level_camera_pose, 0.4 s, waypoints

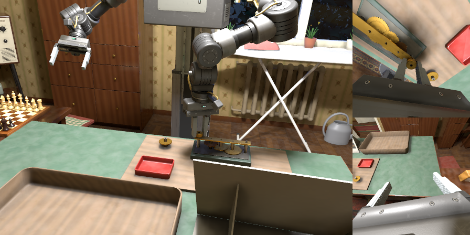R -408 282 1080, -7 60 -80, -99 -13 0, 110. L 90 449 859, 0 100 0, -96 0 -27, 25. Base. Camera 539, 1 42 91, 100 -3 0
R398570520493560420401487500110 L523612465500600500404500473025 B500500500

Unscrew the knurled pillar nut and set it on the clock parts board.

L523612465500600500461500408019
